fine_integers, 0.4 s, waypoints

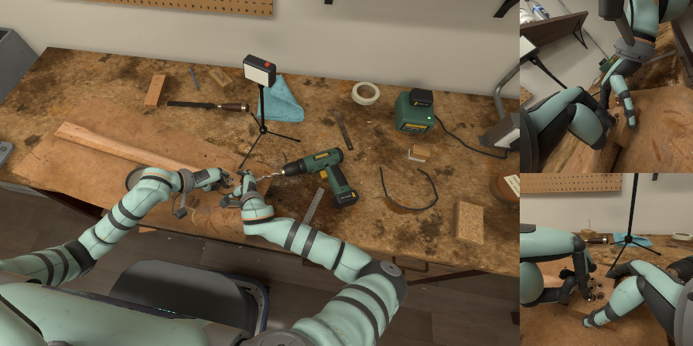R 422 -40 26, 17 69 -71, 97 -23 1, 67, tips 13 -3 105, 17 77 106, 3 77 106. L 405 -19 46, 16 -31 -94, -66 67 -34, 0, tips 18 -36 68, 15 -39 104, 5 -36 62. Base. Camera 119 -211 750, 44 12 -89, 20 -98 -4
42194,-4009,2589,-19822,-15835,-8311,6689,1290,-251,10464,1700,7678,10628,346,7719,10561,40493,-1889,4635,-11370,28389,-5484,0,1751,-3646,6759,1472,-3863,10397,511,-3615,6214,0,0,0

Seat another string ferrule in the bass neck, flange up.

42268,-3953,2596,-19807,-15790,-8204,5259,1584,2403,10461,1639,5873,10623,373,6863,10487,40730,-2044,4235,-11397,28419,-5394,0,1806,-3721,6777,1478,-3924,10283,513,-3614,6204,51,63,-6
